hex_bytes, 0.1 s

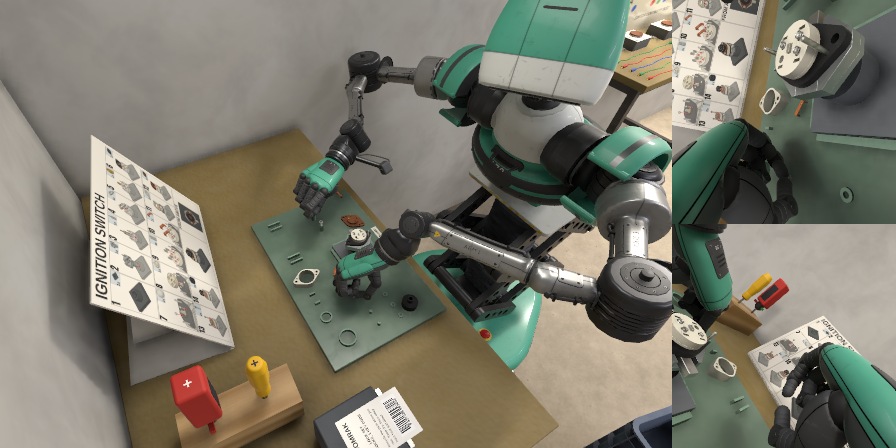R -59 655 612, -45 79 -41, -30 -57 -76, 2, tips 17 34 106, 18 60 108, 6 43 74, -9 40 66, -22 39 59. L 38 722 442, -7 91 -41, 97 -3 -24, 0, tips 18 -39 106, 19 -53 108, 7 -44 69, -10 -41 61, -22 -40 55. Base. Camera 745, 0 74 67, 100 0 0

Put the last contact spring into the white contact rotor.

800800800800800800F938008008008008008008008008008008008008008008007EE7F280982B76085BFFF800800800800800800800800800800800800800800800800800800
